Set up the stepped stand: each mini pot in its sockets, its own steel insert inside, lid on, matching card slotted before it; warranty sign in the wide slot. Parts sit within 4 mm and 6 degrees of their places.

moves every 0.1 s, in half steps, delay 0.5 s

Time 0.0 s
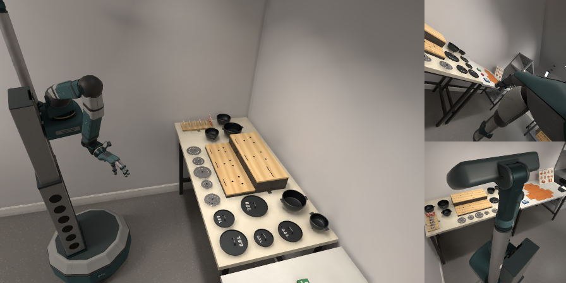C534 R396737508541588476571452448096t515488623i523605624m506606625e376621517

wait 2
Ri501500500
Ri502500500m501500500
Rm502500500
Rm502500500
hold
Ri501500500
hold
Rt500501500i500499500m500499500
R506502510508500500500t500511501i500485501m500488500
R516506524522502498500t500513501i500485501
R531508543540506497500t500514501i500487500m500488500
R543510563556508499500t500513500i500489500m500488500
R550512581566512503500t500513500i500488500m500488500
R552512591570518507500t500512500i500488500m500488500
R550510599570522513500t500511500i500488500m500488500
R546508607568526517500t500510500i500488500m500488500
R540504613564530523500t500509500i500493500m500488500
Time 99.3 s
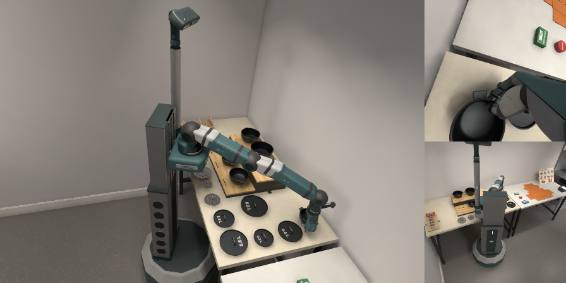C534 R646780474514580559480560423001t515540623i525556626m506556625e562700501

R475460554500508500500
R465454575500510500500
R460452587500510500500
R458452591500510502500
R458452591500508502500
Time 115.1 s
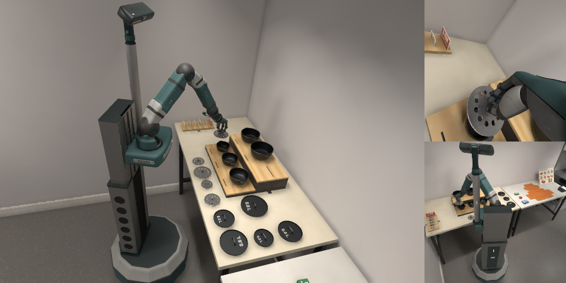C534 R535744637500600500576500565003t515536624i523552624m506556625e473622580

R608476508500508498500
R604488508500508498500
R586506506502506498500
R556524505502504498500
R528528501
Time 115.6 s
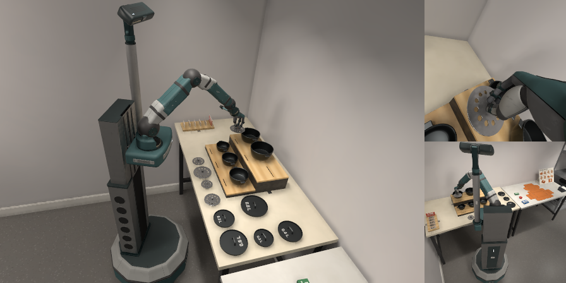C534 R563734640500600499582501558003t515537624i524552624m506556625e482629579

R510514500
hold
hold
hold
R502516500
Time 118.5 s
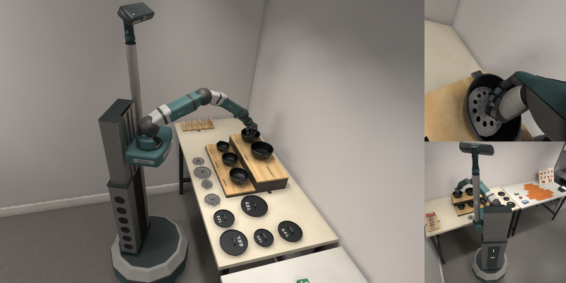C534 R585752642500600499585500553014t515531624i523559626m506561625e498656583

R419502451m501500500
R413520450
R413530452
R415538452
R417542452
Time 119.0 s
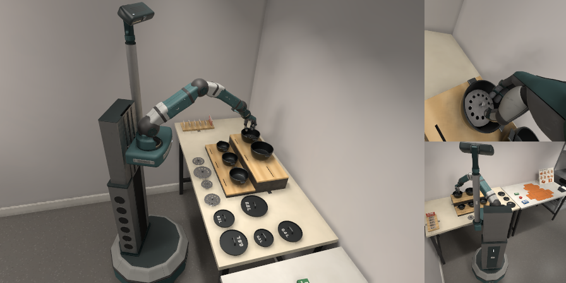C534 R579737638501600500585499553026t515527624i523567626m506567625e492642580

R417546452
R417548452
R419550453
R421550453
R421552453498498502500
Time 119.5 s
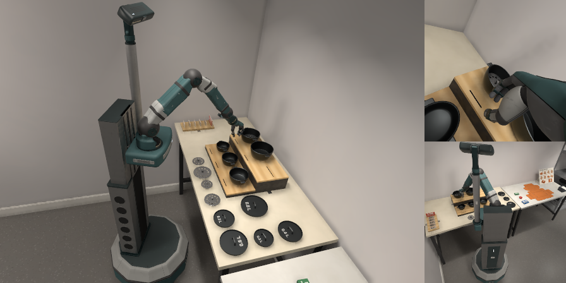C534 R556744624501600500585499553026t515526624i523567626m507567625e483627575

R421554453
R423556455
R427554457
R439548465
R456540475
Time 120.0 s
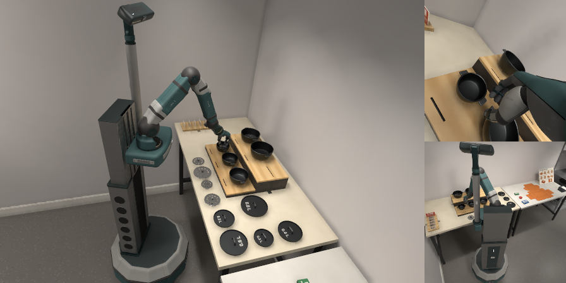C534 R534757612501600500585499553026t515526624i523567626m507567625e480624573

R476524486
hold
hold
hold
B499500500
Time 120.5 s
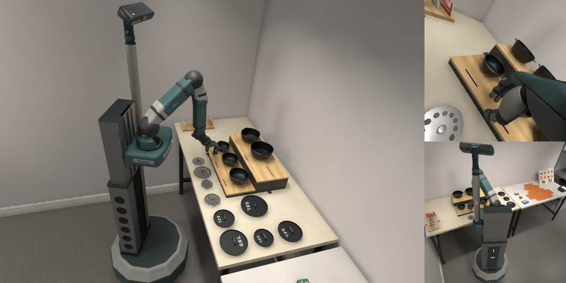C534 R515771601500600500584500554026t515526624i523567626m507567625e484630576

B490500500
B476500500
B463500500
B459500500
B464500500
B479500500
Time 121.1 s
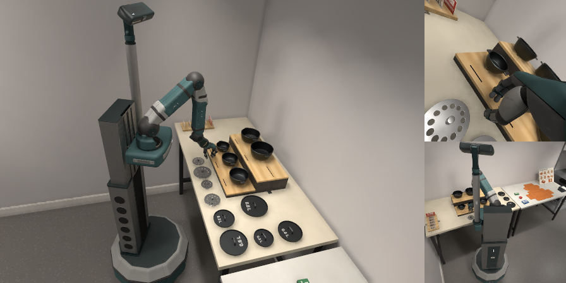C534 R514773600500600500584500554026t515526624i523567626m507567625e486632578

hold
hold
hold
hold
hold
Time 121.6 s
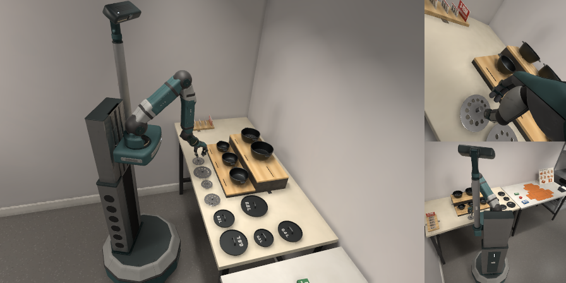C534 R496772602500600499584500554026t515526624i523567626m507567625e469632579

hold
hold
hold
R500502500
R500522500
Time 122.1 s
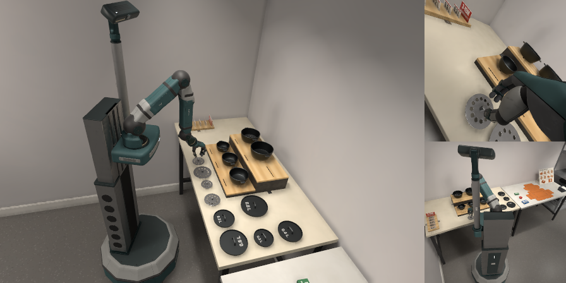C534 R495773602500600500584500554026t515526624i523567626m507567625e467632580

R498540500
R498542502
R500534502502500498500
R500520500
R500506500500500500500
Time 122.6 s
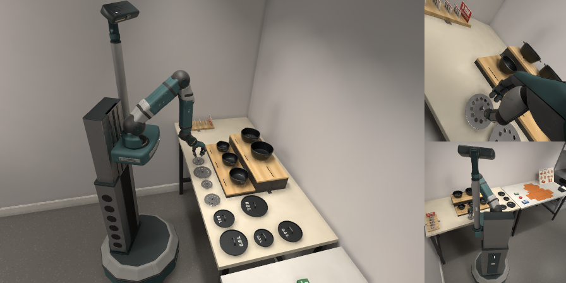C534 R495773602500600499584500554026t515526624i523567626m507567625e467632580

hold
Rt500504501i500495500m500495500
hold
Rt500504500i500494500m500495500
Rt500505500i500494500m500495500
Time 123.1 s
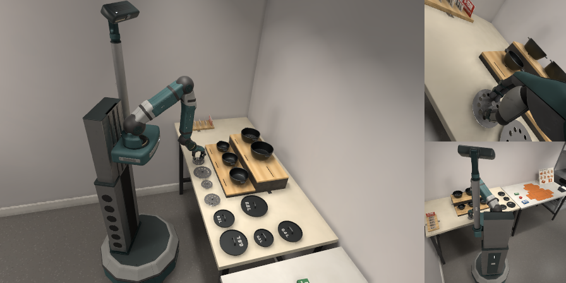C534 R495782602500600500584500554026t515526624i523567626m507567625e472641583

Rt500505500i500494500m500495500
Rt500505500i500494500m500495500
Rt500505500i500494500m500495500
Rt500505500i500494500m500501500
Rt500503499i500498499m499498499
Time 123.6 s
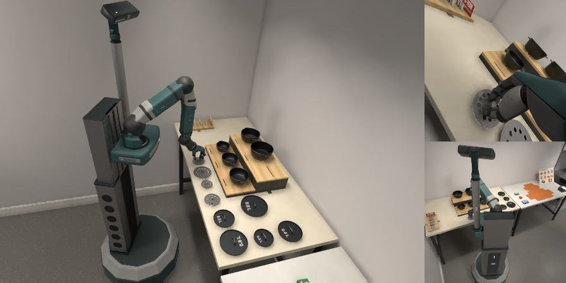C534 R495782602500600500584500554018t515530625i523562626m507562625e472641583

Rt501507497i499498498m499496498
R500498500m499495498
R502478498t501508498i499497499m500494498
R506454498500502500500t500507498
R522430496500504500500
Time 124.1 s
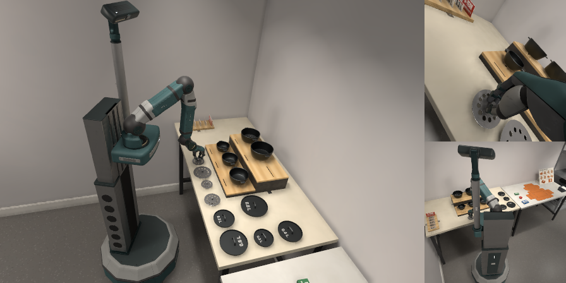C534 R495782602500600500584500554006t515535625i524554626m507557626e472641583

R540420493500506500500
R562426491500510500500t499509497m499494497
R580440489500512500500t499510497i500496499m499493497
R592454484500514500500
R598464482500512500500
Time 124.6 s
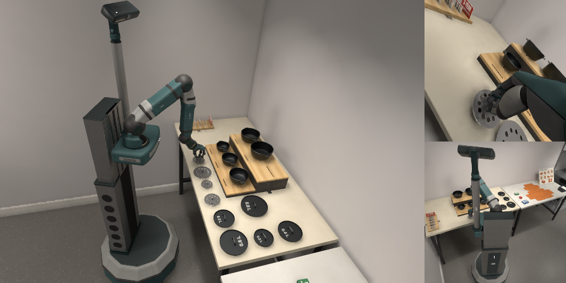C534 R495777602500600500584500554003t516537624i523553625m506557626e470636581

R600474482498512500500i499498499
R602482482500510498500m500492496
R602488482500510498500
R598494482500510498500
R582500484500508500500
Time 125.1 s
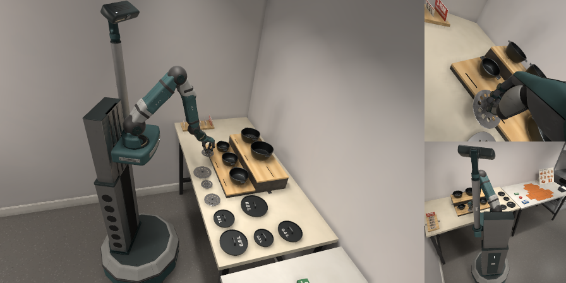C534 R512760600500600500589500546002t516537624i524551625m506557626e464624571

R560506487500506498500
R532504491
hold
hold
hold
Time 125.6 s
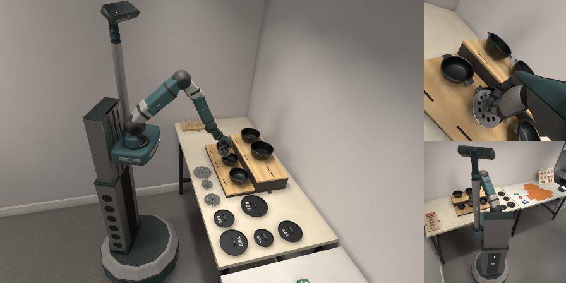C534 R539756596500600499593500536002t516537624i523551625m506557626e470628566

R502518500
R502536502500500502500
R502544502
R500542500
R498542498
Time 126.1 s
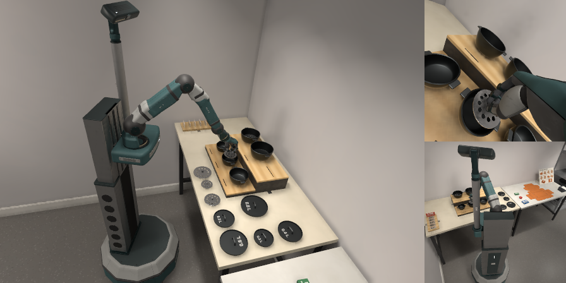C534 R547757594501600499594500534002t516537624i523551625m506557626e474632565

R500540500
R502530500t498509497i500499500
R500520500
R498510500
hold
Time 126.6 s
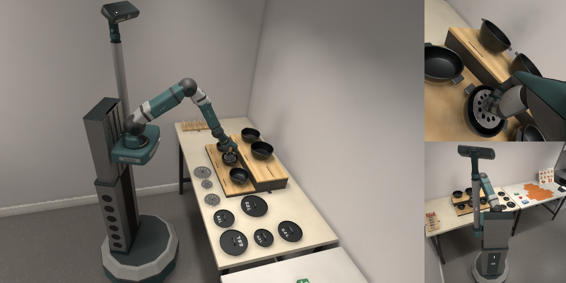C534 R547765594500600499594501534002t516537624i523551625m506557626e478637566

hold
Rt499505499m500496499
R500500500t500501500i500501500m500500501
Rt500498500i500502500m500502500
R500498500t500496499i500505500m500504499
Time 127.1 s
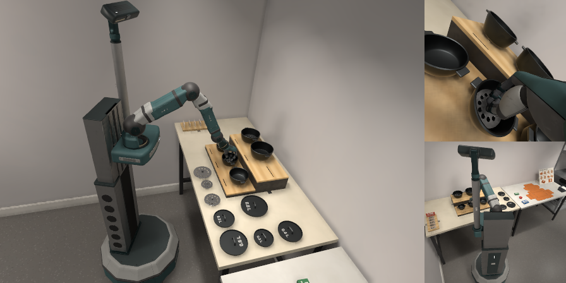C534 R547772594500600499594500534002t515537624i524551625m506556625e481643568

R500480500t500492499i501512500m500508499
R498458498t500498500i500506500m500501500
R492450490t500493500i500511500m500507500
R486456478500502500500t500496500
R469470459500506500500m500505500
R453486439500510500500
R443498423500512502500
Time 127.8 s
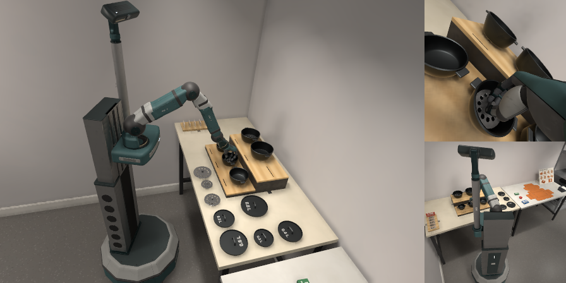C534 R548771595500600499594500534011t516533624i524557625m506561625e480641567

R438508419500514502500
R438516419500514500500
R438520417500516500500
R438522417500518502500
R440524419500518502500
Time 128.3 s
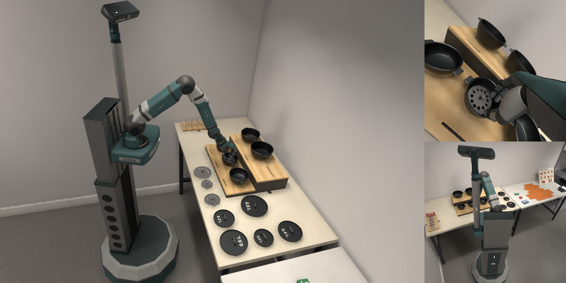C534 R541761586501600499595500530026t515527624i524567625m506568625e474631562

R440526419500518500500
R445528423500518500500
R455528435500516500500
R467526451500512500500
R481516472
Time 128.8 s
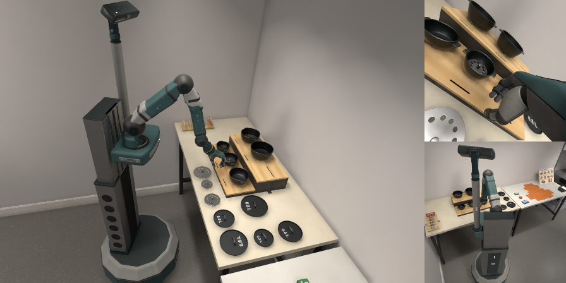C534 R524765565500600500599500516026t515527624i524567625m506568625e473628553

R494506490498502502500
hold
R500500498500500500500
hold
hold
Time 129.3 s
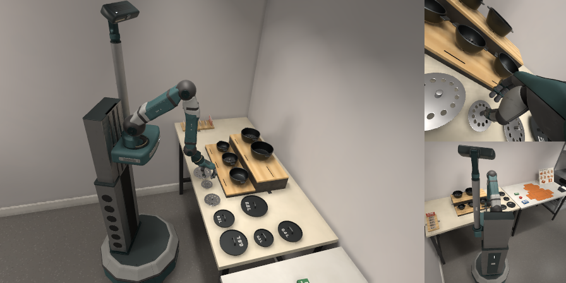C534 R511772548501600500600499501026t515527624i524567625m506568625e477632544

R500522500
R502544500
R502546498
R502534498
R500518500
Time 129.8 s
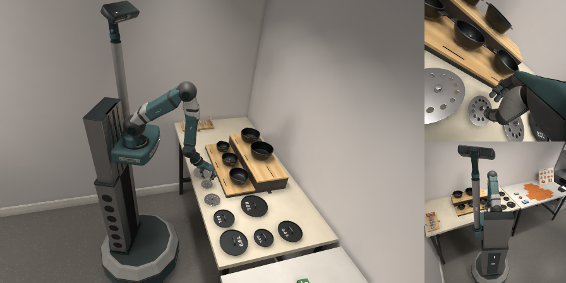C534 R510773547500600500600500500026t515527624i524567625m506568625e478632543

hold
hold
Rt500504501i500496501m500495500
hold
Rt500504500i500495500m500495500
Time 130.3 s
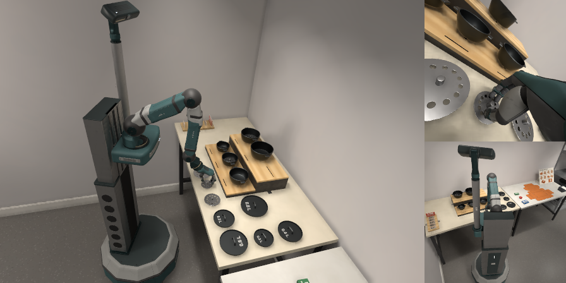C534 R511782546500600500600500500026t515527624i524567625m506568625e483640543

Rt500505500i500493500m500495500
Rt500505500i500493500m500495500
Ri500493500m500495500
Rt499505500i500493500m500495500
Rt499506500i500493500m500495500
Rt500501500i500497499m500494500
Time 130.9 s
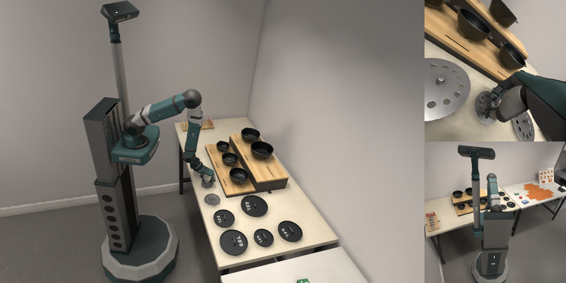C534 R511782547500600500600500500018t516530625i524564626m506563625e484641543

Rt500504498i499496498m500498498
Rt501509497i499496498m500497498
Rt502515495i499497498m500497497
R500496500t502511496i500499499m500497498
R500478502t502510497
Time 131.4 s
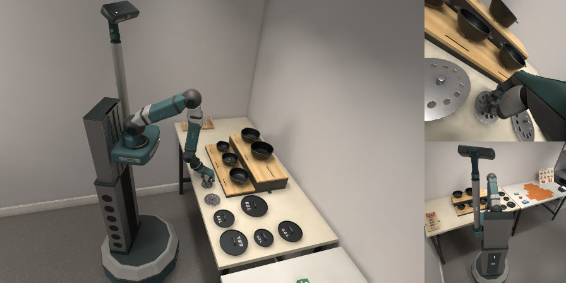C534 R511782547500600500600500500005t515535625i525554627m506556626e484641543

R502454508500498500500
R509436528500492500500i499500499
R515428550500486500500
R521434572500482500500t503512497i499499499m499495498
R526446584500478500500t503513496
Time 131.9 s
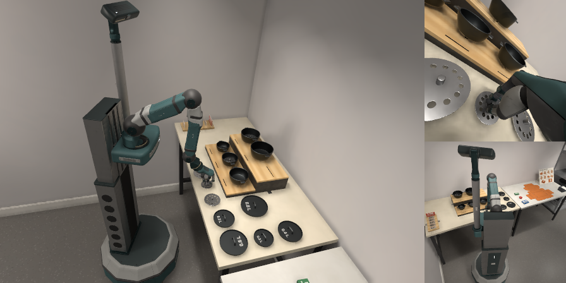C534 R511782547500600500600500500002t514536625i524550626m507555625e484641543

R530458591500476500500i499498499
R530468597500476500500
R530474601500478500500
R530478601500478500500
R528482601500480500500
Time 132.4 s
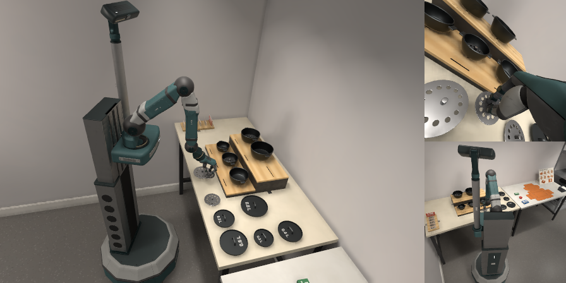C534 R514766556500600500600500509002t514536625i524550626m506555625e473627549

R528486603500480500500
R530488603500482500500
R530490603502482500500
R530494603502484500500
R528496601500484498500
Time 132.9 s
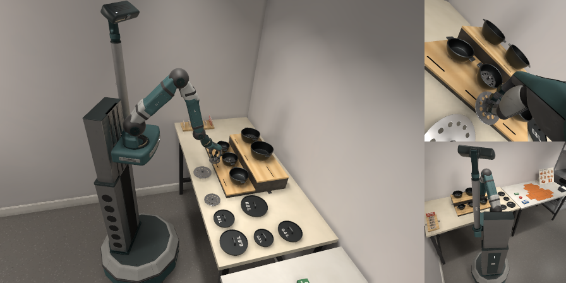C534 R522758581500600499595500530002t514536624i523550626m506555625e467623560

R528502601500484498500
R528506598500486498500
R521512580502490500500
R515516556502494500500
R507512528
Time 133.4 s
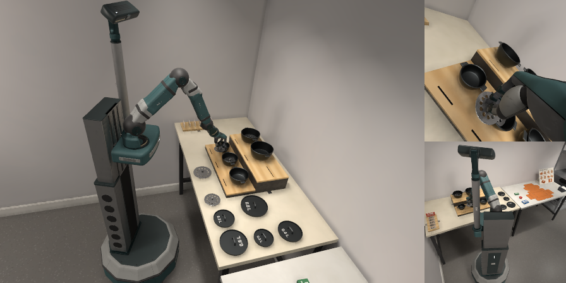C534 R530755607500600499589501546002t514536624i523550626m506555625e466627571

R502504510500498498500
hold
hold
R498516500502500500500
R498534502
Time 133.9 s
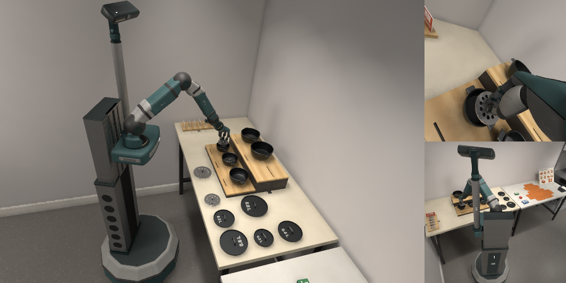C534 R537758629500600499583501555002t514536624i523550626m506555625e469636581

R500542502
R500540500
R500536498
R500532498
R500526500
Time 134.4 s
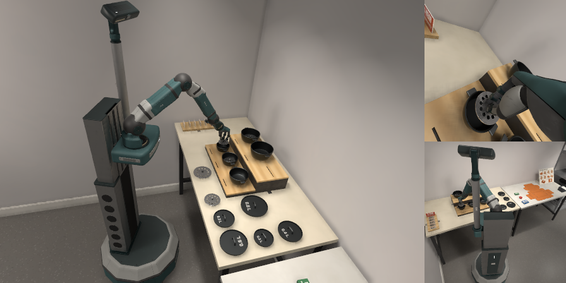C534 R537760631501600499583500556002t514536624i523550626m506555625e470637582

R500518500
hold
hold
hold
Rt503509497i500501500
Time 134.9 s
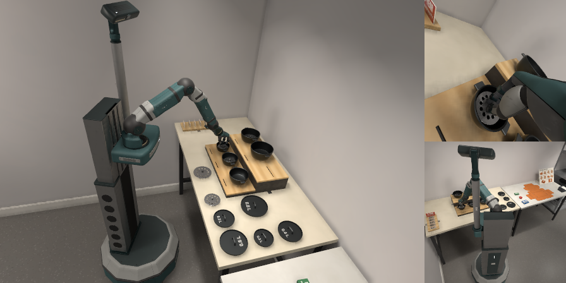C534 R537770631501600499583500556002t514536624i523550626m506555625e473645585

Rt501503499i500499500m500498499
Rt500499500i500501500m500501500
R500496500
R500478500t500498500i501506502m500503500
R498458496500500500500t500496500i500507501m500505500
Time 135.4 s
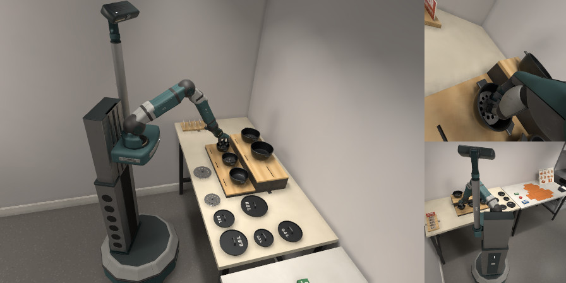C534 R537772631501600499583500556002t514536624i523550626m506555625e474646585

R490454482500502500500t501488499i501519500m500512499
R479462466500504500500t501493500i500515500m500509500
R465478443500506500500
R455492421500510502500i500505499m501501500
R448504411500512502500t500501500i500501499
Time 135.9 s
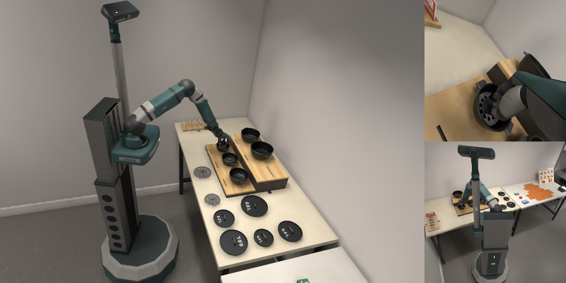C534 R537771631501600499583500556005t514534625i523550625m506558626e474645585

R446512409500512500500
R448516409500512500500
R448518409500512502500
R448522409500514502500
R448524407500516502500
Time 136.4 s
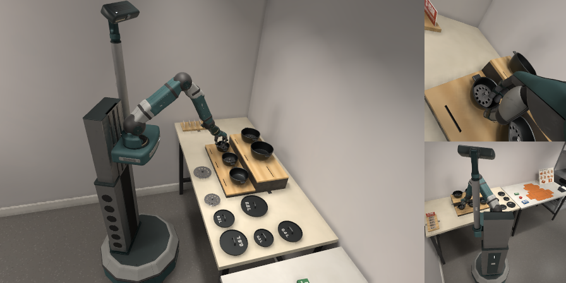C534 R530763619501600500585499552027t515525625i523567626m506568625e469634579

R448524407500516502500
R450522411498516500500
R459520425500514500500
R469516443500512500500
R483510466
